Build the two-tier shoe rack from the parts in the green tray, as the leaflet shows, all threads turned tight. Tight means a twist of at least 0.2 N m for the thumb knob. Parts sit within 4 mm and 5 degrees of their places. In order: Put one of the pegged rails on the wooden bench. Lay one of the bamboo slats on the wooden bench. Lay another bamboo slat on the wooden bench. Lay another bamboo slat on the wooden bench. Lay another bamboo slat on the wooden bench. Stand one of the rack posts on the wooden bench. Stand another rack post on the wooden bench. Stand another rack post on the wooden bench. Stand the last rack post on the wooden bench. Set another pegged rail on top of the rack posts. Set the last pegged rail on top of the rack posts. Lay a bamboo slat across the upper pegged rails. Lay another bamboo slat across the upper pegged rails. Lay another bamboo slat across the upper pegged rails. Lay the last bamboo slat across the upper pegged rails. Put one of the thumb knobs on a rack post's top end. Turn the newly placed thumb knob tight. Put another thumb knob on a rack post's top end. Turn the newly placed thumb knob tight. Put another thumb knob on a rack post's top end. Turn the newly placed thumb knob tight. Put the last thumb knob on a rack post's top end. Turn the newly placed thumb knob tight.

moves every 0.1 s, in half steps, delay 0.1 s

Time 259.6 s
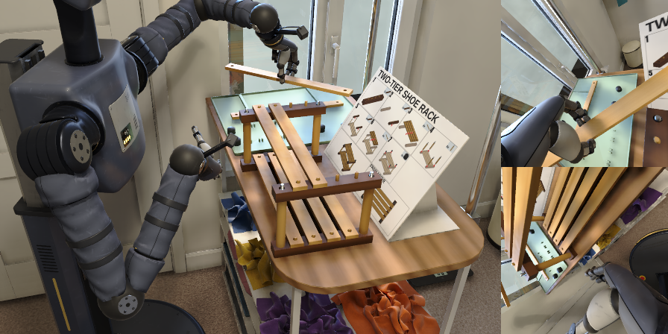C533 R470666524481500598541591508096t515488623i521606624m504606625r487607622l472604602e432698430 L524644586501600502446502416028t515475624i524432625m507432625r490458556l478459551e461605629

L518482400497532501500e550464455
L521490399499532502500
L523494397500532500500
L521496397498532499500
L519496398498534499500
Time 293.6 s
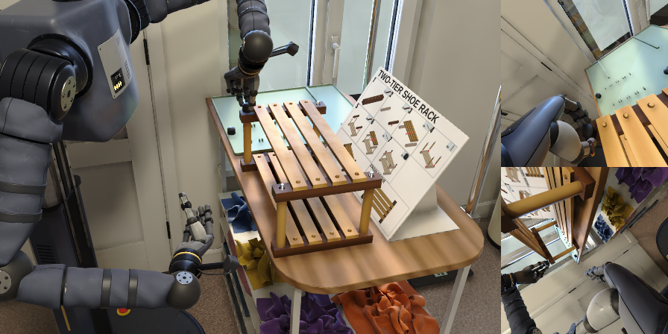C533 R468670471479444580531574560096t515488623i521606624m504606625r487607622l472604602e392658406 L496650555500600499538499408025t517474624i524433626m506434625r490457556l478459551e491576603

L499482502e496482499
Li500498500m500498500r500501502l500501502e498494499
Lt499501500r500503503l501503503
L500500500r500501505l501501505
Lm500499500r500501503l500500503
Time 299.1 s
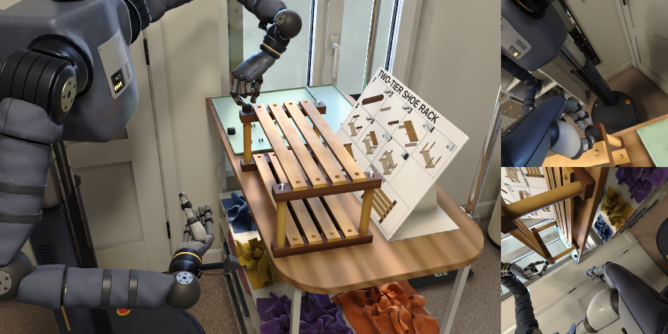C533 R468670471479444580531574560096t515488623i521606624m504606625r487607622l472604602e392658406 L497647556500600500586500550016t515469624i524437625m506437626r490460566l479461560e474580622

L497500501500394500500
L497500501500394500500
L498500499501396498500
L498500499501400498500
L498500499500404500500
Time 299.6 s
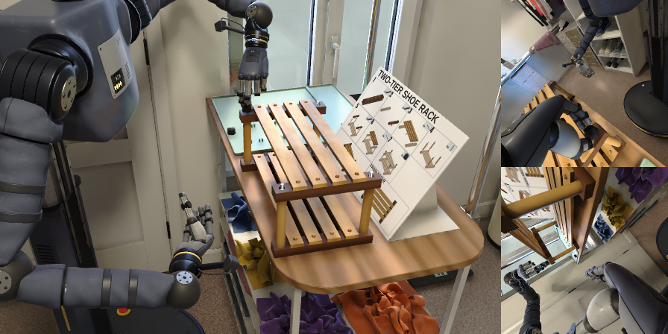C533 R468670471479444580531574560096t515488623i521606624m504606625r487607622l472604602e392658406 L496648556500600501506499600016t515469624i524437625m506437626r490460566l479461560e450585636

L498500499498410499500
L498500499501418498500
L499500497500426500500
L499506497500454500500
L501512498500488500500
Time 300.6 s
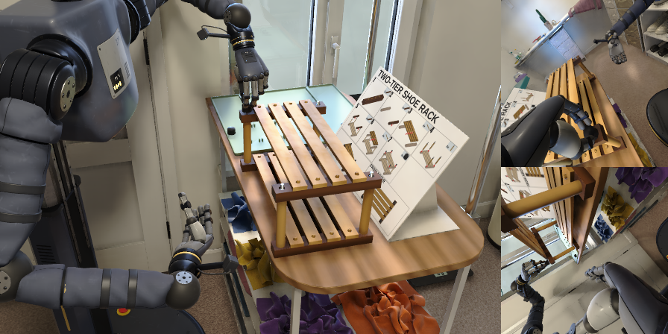C533 R467670471479444580531574560096t515488623i521606624m504606625r487607622l472604602e392658406 L496649556501600500472500596016t516469624i524437625m506437625r490460566l479461560e439589639

L502506501500600500500t499501500
L502506501500610500500e600480460
L503506499499618502500
L503504499499622502500e608484439
L503504499499622502500m500499500
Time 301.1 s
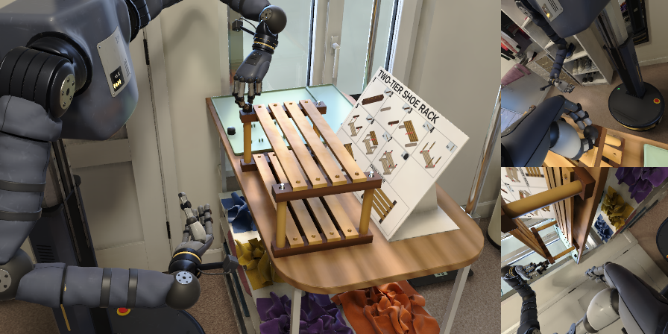C533 R468670471479444580531574560096t515488623i521606624m504606625r487607622l472604602e392657406 L496649556501600500564499577017t516469624i524437625m506437625r490460566l479461560e461584631

L503504499501622503500e593484427
L501506498501622503500t498500500i499500500e583478425
L501504498500620500500t498500501e570478426
L501504498500620500500t498501501m500499501
L501504498502622501500t500497499i500503499m500502500r500500499l500500499e544484442
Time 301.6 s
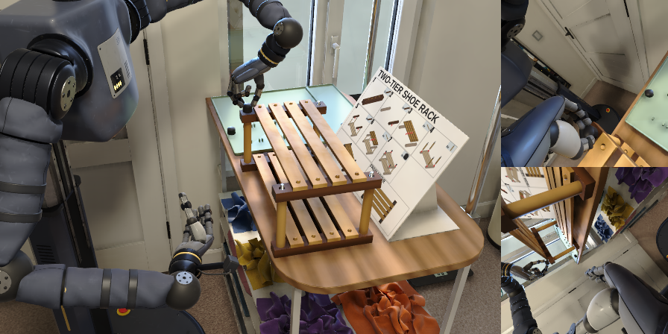C533 R468670471479444580531574560096t515488623i521606624m504606625r487607622l472604602e392658406 L496649556501600499597499477017t516469624i523437625m506437625r490460566l479461560e483579613

L499500497501600503500t500494498i500504499m500503499r500500497l500500497
L500492500501552503500t500496498i500503499m500502499l501500497
L500488500t499497499r500500497
Li500501500r500500497l501499498
Lt499504502i500498501m500499501r500500502l500500502
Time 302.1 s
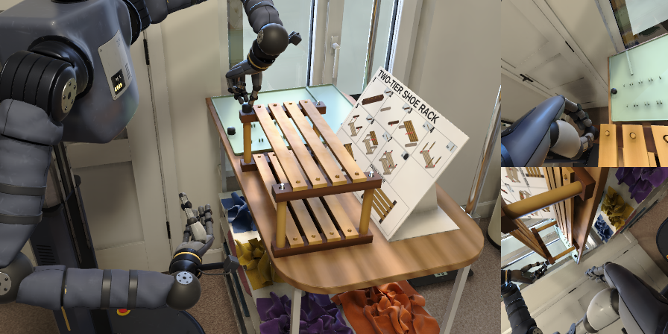C533 R468670471479444580531574560096t515488623i521606624m504606625r487607622l472604602e392659405 L496647555500600499570499429011t515465623i523440624m506438624r490460562l479461557e489576605

Lr500500502
Lt500503501l500500503
L500500500500480500500r500500502
L500500500500436500500l500500501e485502522
L499500502500402500500
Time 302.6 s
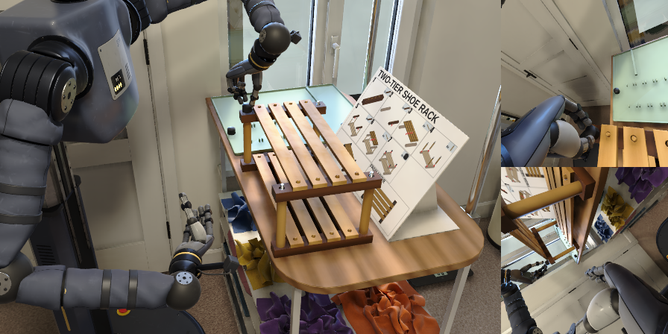C533 R468670471479444580531574560096t515488623i521606624m504606625r487607622l472604602e392659405 L496647555500600500578500437016t515469625i523438625m506437625r491460565l479461559e489576606

L500500504500388500500
L501502503499388502500e452512556
L499500502499388502500
L497500501500388500500
L497500501498388499500e416512566
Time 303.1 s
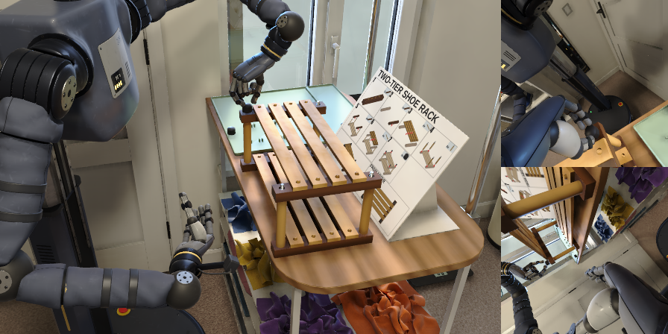C533 R468670471479444580531574560096t515488623i521606624m504606625r487607622l472604602e392658406 L497647556500600501594500535016t515469624i523438625m506437625r491460566l479461560e478579618

L497500501498388499500
L497500501501388498500
L497500501501388498500
L498500499499390497500
L498500499498396499500
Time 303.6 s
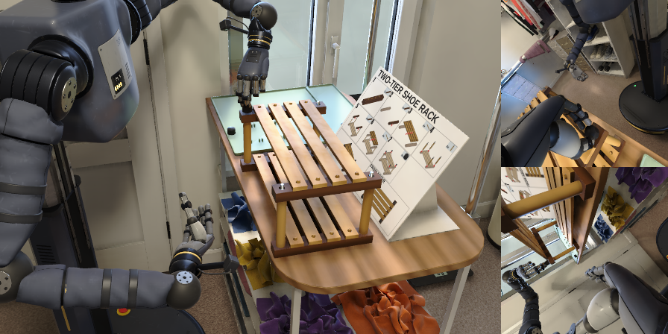C533 R468670471479444580531574560096t515488623i521606624m504606625r487607622l472604602e392658405 L496648556500600501517499599016t515469624i523438625m506437625r491460566l479461560e454584634

L498500499498408499500
L498500499501416498500
L499504497501438498500
L499510497498470499500
L501512498499510502500
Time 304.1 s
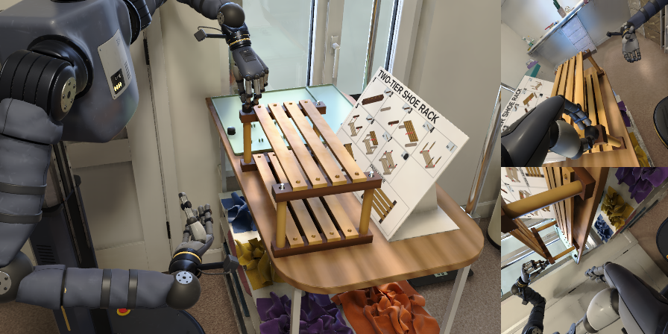C533 R468670471479444580531574560096t515488623i521606624m504606625r487607622l472604602e392658405 L496648556500600500448500585016t515469624i523438625m506437625r491460566l479461560e436590639

L500508500500548500500
L501506503500572500500i501499500
L501506503500586500500e560480483
L502506501499600502500
L503506499499610502500
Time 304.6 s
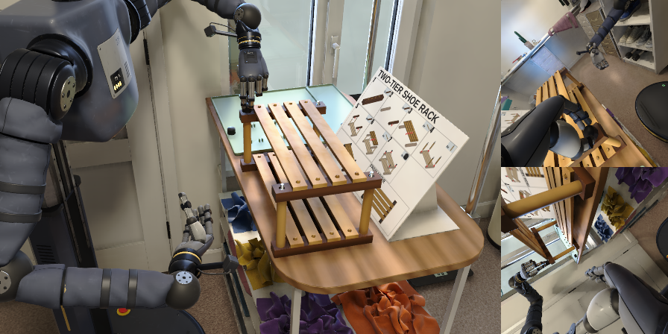C533 R468670471479444580531574560096t515488623i521606624m504606625r487607622l472604602e392658406 L496649556501600500499500600017t516469624i524437625m506437625r491460566l479461560e444587638

L503506499499616502500t498501500
L503504499500620500500e606480443
L501504498499620502500
L501504498499620502500i499501500
L501504498499622502500e584486430
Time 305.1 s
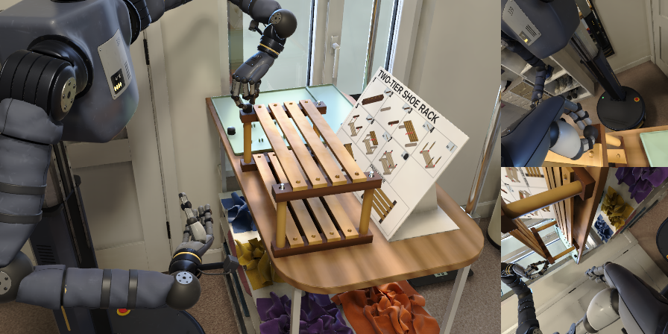C533 R468670471479444580531574560096t515488623i521606624m504606625r487607622l472604602e392658406 L496649556501600500587500549017t516469624i524437625m506437625r491460566l479461560e470582625

L501504498500622500500m501500501e574476428
L501504498502622501500
L501504498502622501500t498500501e550486438
L501506498501620503500t497500500
L501502498501602503500e526486461
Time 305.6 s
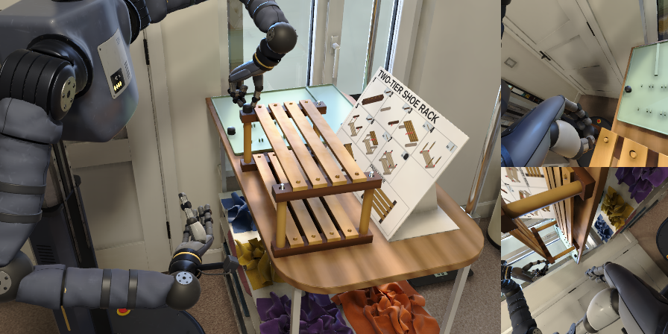C533 R468670471479444580531574560096t515488623i521606624m504606625r487607622l472604602e392658406 L496649556501600499583499444017t515469625i523437626m507437626r491460566l479461560e487578609

L499494497501558503500
L500488500
Lt501500500m499500499
hold
Lt502500500
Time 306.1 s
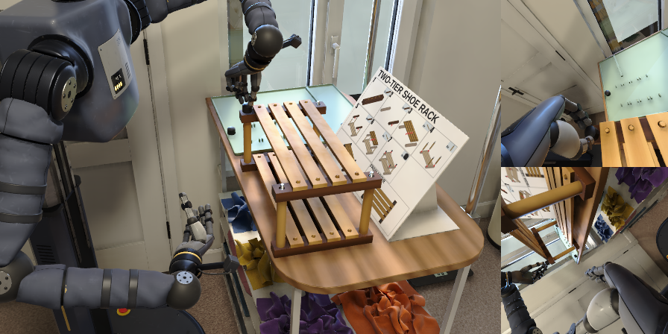C533 R468670471479444580531574560096t515488623i521606624m504606625r487607622l472604602e392658406 L496647556500600500558500418017t514469624i523437625m506437625r491460566l479461560e490575604

hold
L500500500500484500500
L500500500500444500500
L499500502500410500500e480506529
L501500503500396500500
L501500503500394500500
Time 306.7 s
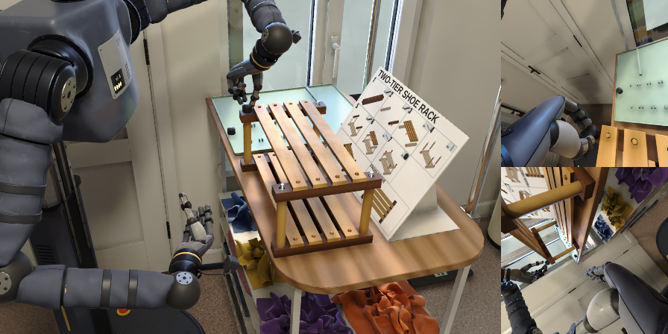C533 R468670471479444580531574560096t515488623i521606624m504606625r487607622l472604602e392658406 L496647555500600500583500445017t515469624i523437625m506437625r491460566l479461560e488577607

L499500502498394499500e453510554
L499500502498394499500
L499500502500394500500
L497502501500394500500e424512562
L497500501498394499500
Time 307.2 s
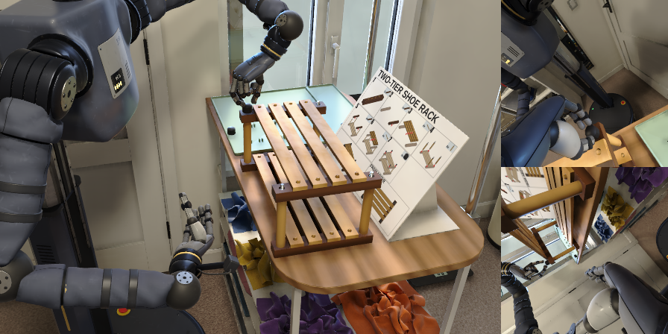C533 R468670471479444580531574560096t515488623i521606624m504606625r487607622l472604602e392658406 L497647556500600500592500540017t515469624i523437625m506437625r491460566l479461560e475580621

L497500501498394499500
L497500501500394500500
L497500501500396500500
L498500499500400500500
L498500499501404498500
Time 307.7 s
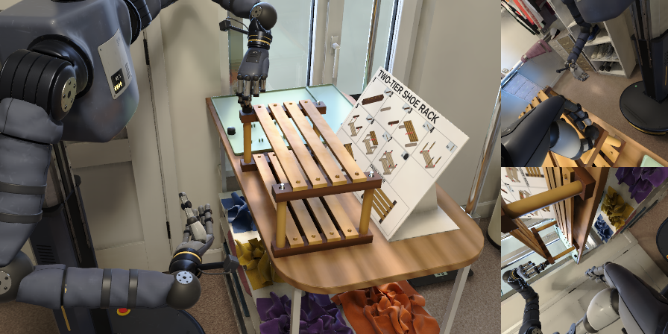C533 R468670471479444580531574560096t515488623i521606624m504606625r487607622l472604602e392658406 L496648556499600500517500599017t515469624i523437625m506437625r491460566l479461560e451585635

L498500499501412498500
L498500499498418499500
L499502497498434499500
L499508497500466500500
L500512500500504500500
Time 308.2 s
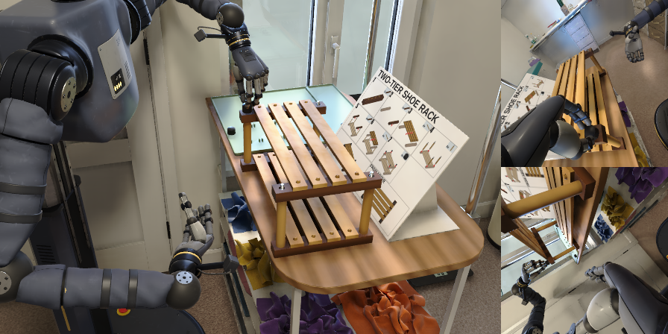C533 R468670471479444580531574560096t515488623i521606624m504606625r487607622l472604602e392658406 L496648556500600499443500582017t515469624i523437625m506437625r491460566l479461560e435590639

L502510501500544500500
L502506501500568500500
L502506501500580500500i501500500m501500501e552484488
L501506503502590501500
L502506501500598500500
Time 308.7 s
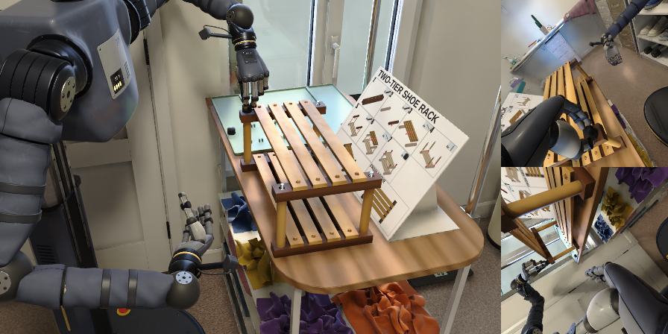C533 R467670471479444580531574560096t515488623i521606624m504606625r487607622l472604602e392658406 L496649556501600500478500598017t516470624i523437625m506437625r491460566l479461560e441588638

L501506498499608502500t499499500e596484463
L503504499499618502500t498499500
L502504501499622502500e607484441
L501506498499620502500m499500500
L501504498502620501500i499500500e592484431
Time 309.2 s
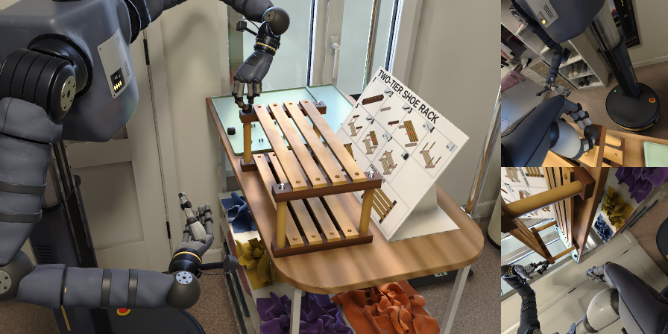C533 R468670471479444580531574560096t515488623i521606624m504606625r487607622l472604602e392658406 L496649556501600500570500571017t516469624i524437625m507437625r491460566l479461560e466584628

L501504498502622501500e582480429
L503504499499622502500t498499500e572478427
L503504499501620503500
L501504498502620501500e546482443
L499504497502616501500i500501500m501501500
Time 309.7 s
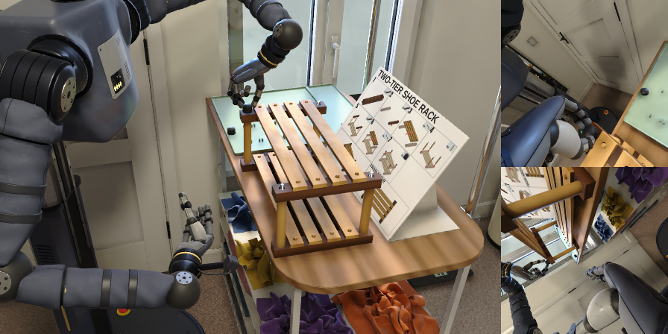C533 R468670471479444580531574560096t515488623i521606624m504606625r487607622l472604602e392658406 L497649556501600499595499470017t515469624i523436626m506437625r491460566l479461560e485579611

L498496499502578501500
L500488500
L502490501499506502500i500502499
Lt501500500i501500500
hold
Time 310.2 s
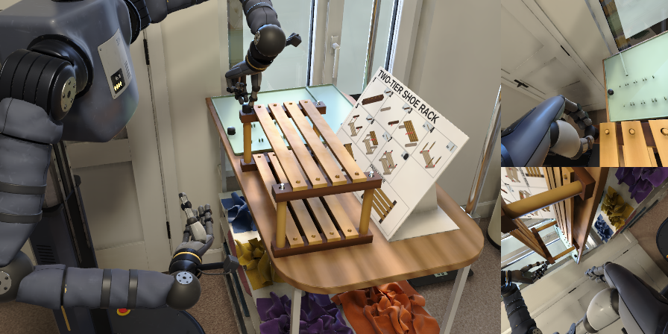C533 R468670471479444580531574560096t515488623i521606624m504606625r487607622l472604602e392658406 L496648555500600500564499424016t514469624i523438625m507438625r491460566l479461560e489576605

Li500499500
L498500499500496500500m500499500
L500500500500460500500
L501500503500420500500e481502527
L501500503500398500500
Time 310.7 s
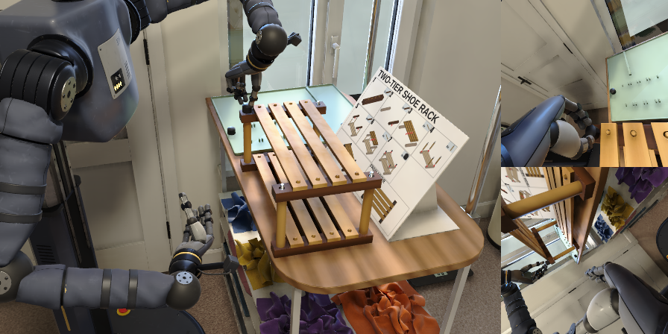C533 R468670471479444580531574560096t515488623i521606624m504606625r487607622l472604602e392658406 L496648555500600500573500432016t515469624i524437625m507437625r491460566l479461560e489577606

L501500503500394500500
L499500502500394500500e453512554
L497500501500394500500
L497500501500394500500e436510559
L499500502498394499500
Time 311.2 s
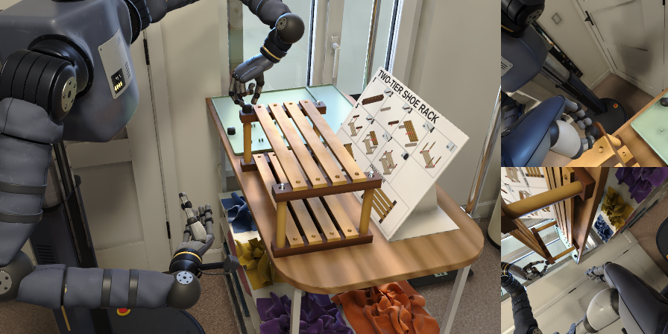C533 R468670471479444580531574560096t515488623i521606624m504606625r487607622l472604602e392658406 L497648556500600501598500522016t515469624i524437625m507437625r491460566l479461560e478580618

L499500502498394499500
L497502501498394499500e410518555
L497500501500394500500
L497500501500396500500
L496500499498400499500
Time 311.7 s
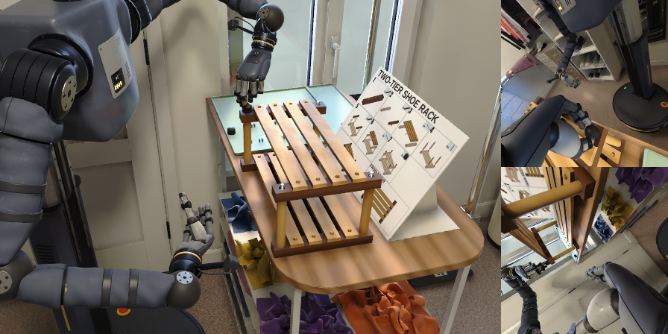C533 R468670471479444580531574560096t515488623i521606624m504606625r487607622l472604602e392658406 L497648556500600501535500594016t515469624i524437625m507437625r491460566l479461560e456584633

L496500499499404497500
L498500499501412498500
L498500499500418500500
L499500497500424500500
L501506498500450500500
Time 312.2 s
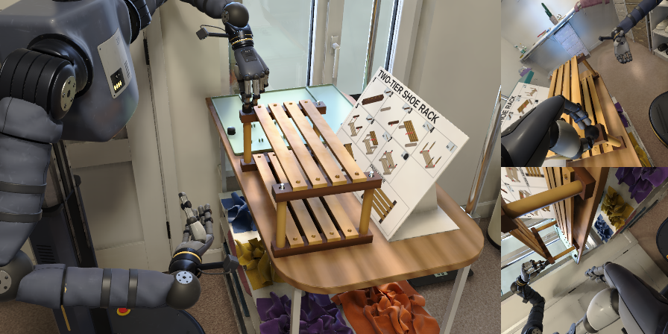C533 R468670471479444580531574560096t515488623i521606624m504606625r487607622l472604602e392658406 L496648556500600500452500588017t515469624i524437625m507437625r491460566l479461560e437589639

L500512500
L500512500500520500500
L500508500500556500500
L501506503500574500500
L502506501499584502500
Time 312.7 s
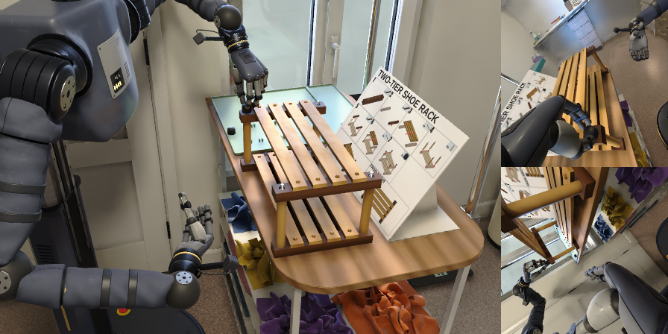C533 R467670471479444580531574560096t515488623i521606624m504606625r487607622l472604602e392658406 L496649556501600500449500586017t515469624i524437625m507437625r491460566l479461560e436589639

Re498500499 L502506501499592502500t500501500m499500501e569478482
L502506501499598502500
L502506501500608500500
L501506498500618500500t498500500
L503504499499622502500e610480440
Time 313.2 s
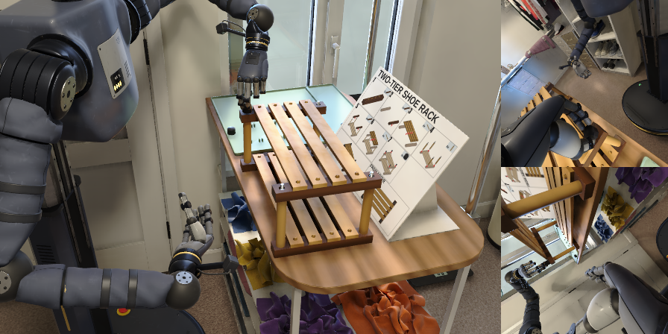C533 R468670471479444580531574560096t515488623i521606624m504606625r487607622l472604602e392658406 L496649556501600500531500595017t516469624i524437625m506438625r491460566l479461560e454584634

L503504499499622502500m501499500
L503506499499620502500i500501500e593480429
L501504498499620502500t498500500
L501504498502622501500i500501501m501499501
L501504498502622501500t498500500e561490432
